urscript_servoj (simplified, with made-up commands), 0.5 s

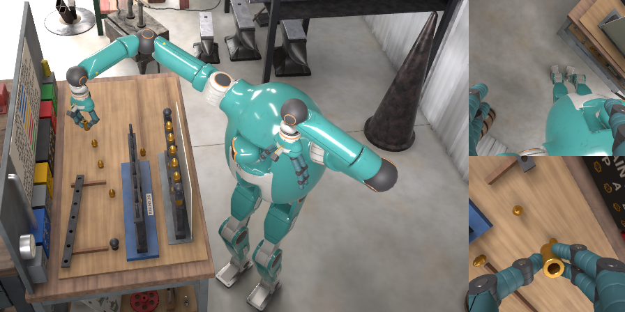R joints 103 105 -97 84 -74 87 -109, 390 -585 1034, -2 -3 -100, 30 -95 2, 8, tips 0 -11 142, 12 13 145, -12 15 145. L joints 133 80 -65 112 -42 113 -15, 276 208 1275, 0 0 -100, 0 -100 0, 126, tips 0 75 145, 12 -74 147, -12 -74 147. Torso joints 472. Base. Camera 1212 689 2446, -55 -39 -73, -63 78 6
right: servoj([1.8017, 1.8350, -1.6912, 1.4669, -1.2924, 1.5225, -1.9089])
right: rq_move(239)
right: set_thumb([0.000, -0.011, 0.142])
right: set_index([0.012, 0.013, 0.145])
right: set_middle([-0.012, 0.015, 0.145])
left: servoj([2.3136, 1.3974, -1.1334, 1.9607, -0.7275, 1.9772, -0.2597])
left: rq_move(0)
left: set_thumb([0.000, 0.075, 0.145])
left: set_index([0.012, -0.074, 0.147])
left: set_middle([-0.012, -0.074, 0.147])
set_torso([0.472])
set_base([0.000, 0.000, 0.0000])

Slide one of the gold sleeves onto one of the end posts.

right: servoj([1.9396, 1.6159, -1.6825, 1.4752, -1.2615, 1.6104, -1.6925])
right: rq_move(255)
right: set_thumb([0.000, 0.021, 0.120])
right: set_index([0.012, -0.016, 0.128])
right: set_middle([-0.012, -0.018, 0.124])
left: servoj([2.3066, 1.3970, -1.1366, 1.9613, -0.7308, 1.9733, -0.2638])
set_torso([0.473])
